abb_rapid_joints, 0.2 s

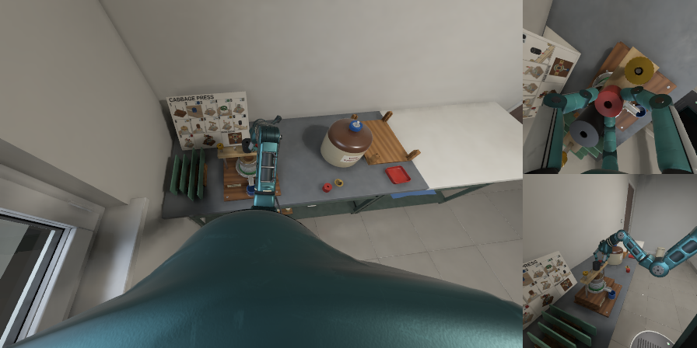R joints 10 23 103 14 -71 166, 603 -59 236, 28 3 -96, -95 -10 -29, 37, tips 0 -28 152, 23 13 152, -22 13 152. Torso joints 780. Base. Camera 96 -8 858, 49 -6 -87, -11 -99 0
MoveAbsJ [10.4,22.6,103.2,14.2,-70.8,165.9], vmax, fine, tool0;
g_MoveTo 37.0;
Set_thumb [0.0,-28.1,151.8];
Set_index [23.3,13.4,152.0];
Set_middle [-22.1,12.7,151.7];
Set_torso [779.9];
Set_base [0.0,0.0,0.0];

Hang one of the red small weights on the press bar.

MoveAbsJ [10.4,22.7,103.1,14.2,-70.9,166.0], vmax, fine, tool0;
g_MoveTo 22.2;
Set_thumb [0.0,-25.6,150.8];
Set_index [18.7,11.4,151.0];
Set_middle [-17.1,11.3,150.8];
Set_base [0.1,0.0,0.0];
